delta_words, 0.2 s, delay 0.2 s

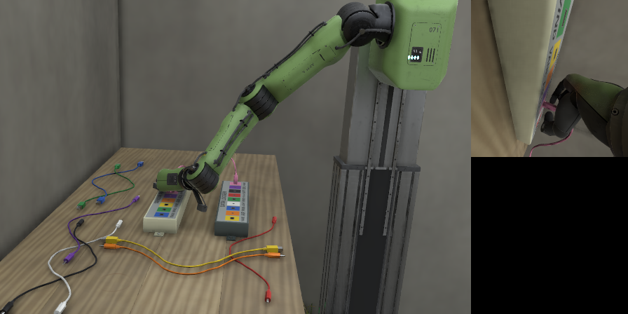R -171 485 1377, 1 37 93, -100 2 1, 11, tips 17 29 106, 18 64 107, 7 44 64, -10 42 57. Base. Camera 543, 1 27 96, 100 -4 0

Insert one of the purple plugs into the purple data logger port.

R right 2 up 14 near 13 tipaway 1 cw 1 tipleft 1 open 4t500498501i499504500m499499509r500498509 B500500500
